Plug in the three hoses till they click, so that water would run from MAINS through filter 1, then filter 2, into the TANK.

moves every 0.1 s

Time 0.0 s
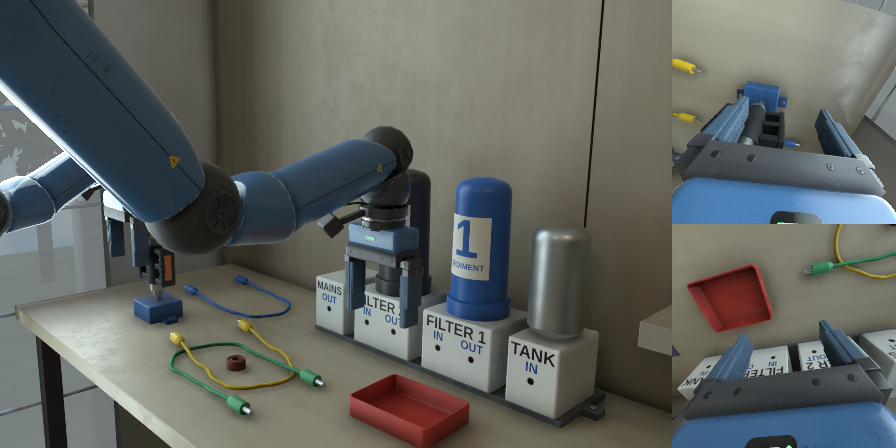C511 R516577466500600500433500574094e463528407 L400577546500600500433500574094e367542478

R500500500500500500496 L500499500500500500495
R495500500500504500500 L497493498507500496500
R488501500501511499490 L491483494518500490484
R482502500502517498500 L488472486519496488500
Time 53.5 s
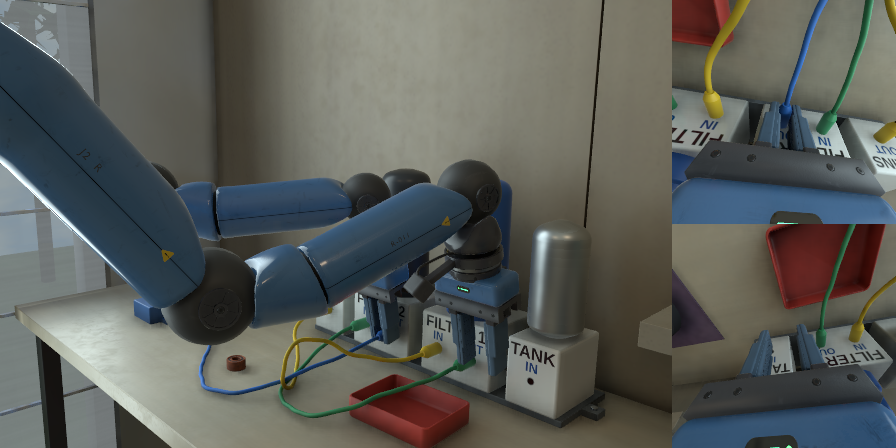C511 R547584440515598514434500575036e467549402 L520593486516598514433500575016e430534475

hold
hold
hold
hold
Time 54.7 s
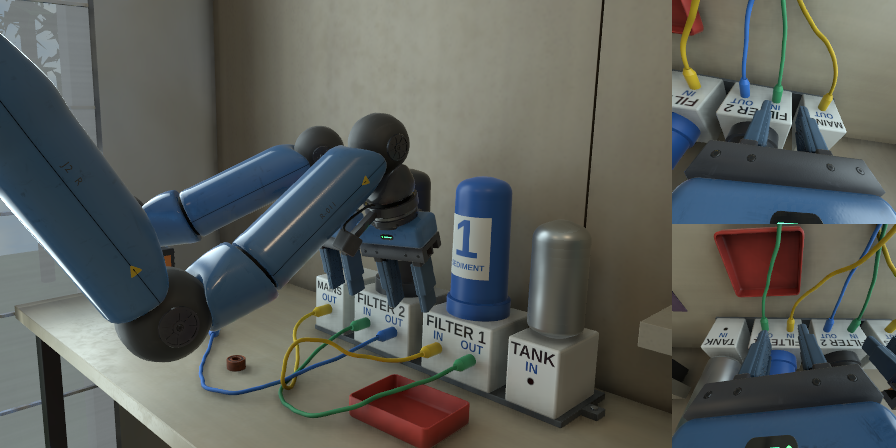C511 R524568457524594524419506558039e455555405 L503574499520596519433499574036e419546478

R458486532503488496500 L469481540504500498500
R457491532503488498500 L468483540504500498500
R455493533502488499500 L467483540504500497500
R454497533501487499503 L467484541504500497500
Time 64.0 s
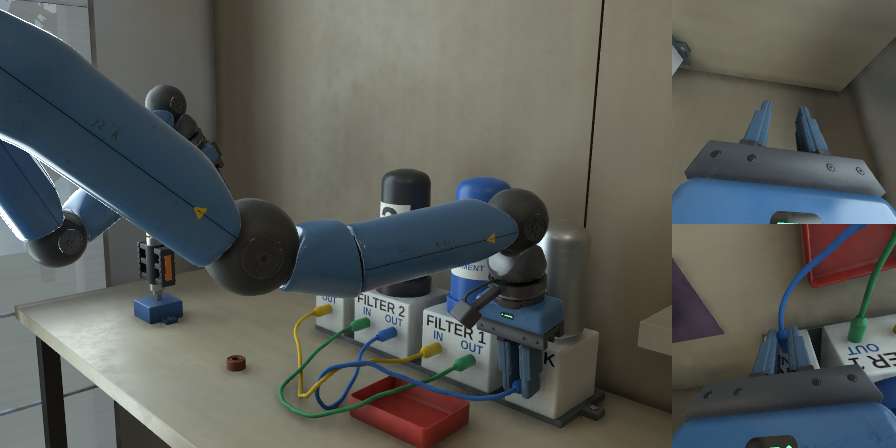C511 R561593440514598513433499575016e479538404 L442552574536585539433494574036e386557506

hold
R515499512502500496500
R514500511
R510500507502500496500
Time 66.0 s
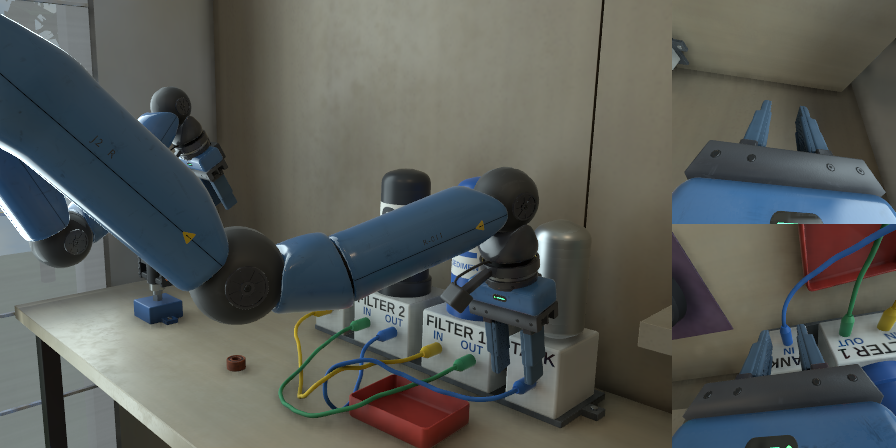C511 R556584436517597515433501575036e474544402 L443553575535585539433494574039e386557506

R478463478502500493540 L499499499500500500540
R476463476503500492540 L499500499500500500534
R478468478503500492539 L499500500500500500534
R482476483502500494500
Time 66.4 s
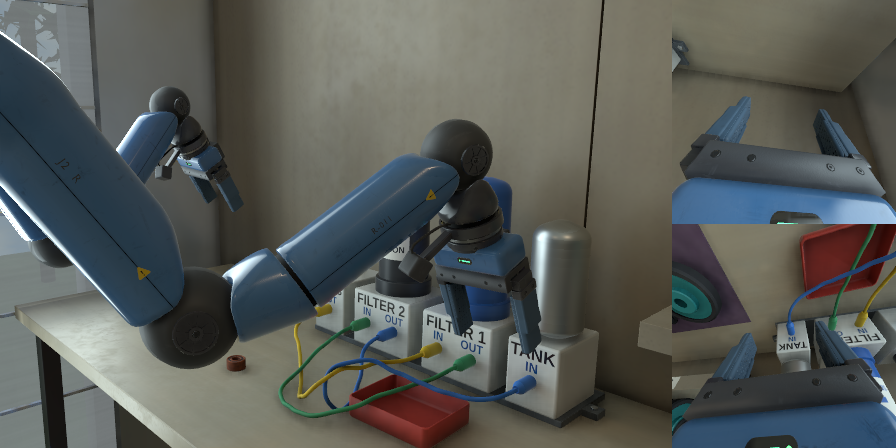C511 R547569427529594518434506575091e464553396 L443553575535585539433494574094e386557506

R489485490501500496500
R496494496
hold
R500500500
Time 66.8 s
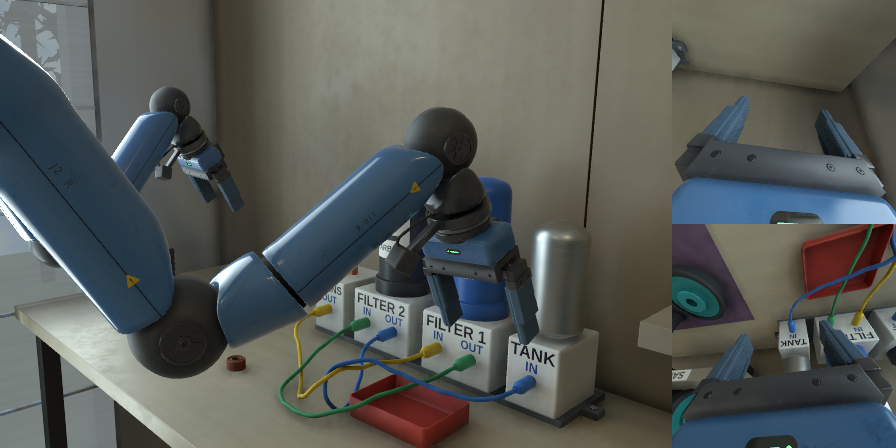C511 R545566425532593519434507575094e461554394 L443553575535585539433494574094e386557506

hold
hold
hold
hold
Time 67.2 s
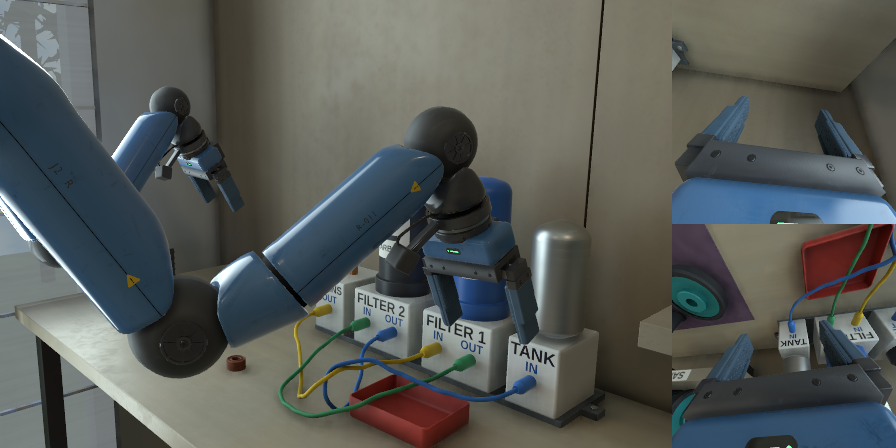C511 R545566425532593519434507575094e461554394 L443553575535585539433494574094e386557506

hold
hold
hold
hold
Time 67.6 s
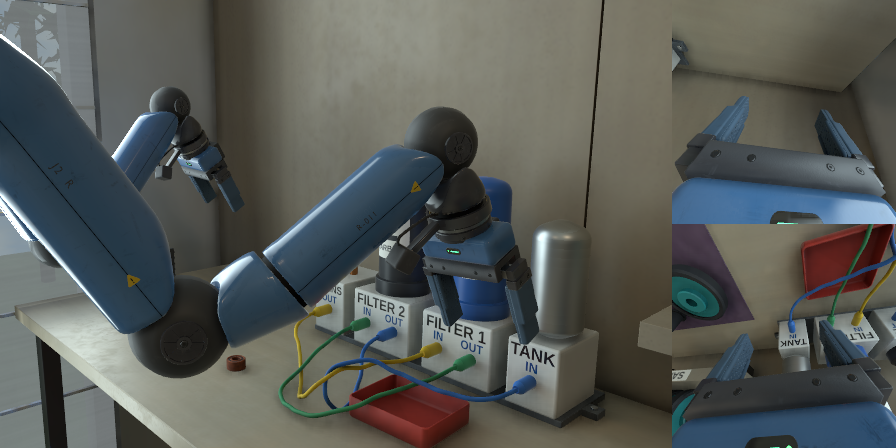C511 R545566425532593519434507575094e461554394 L443553575535585539433494574094e386557506

done
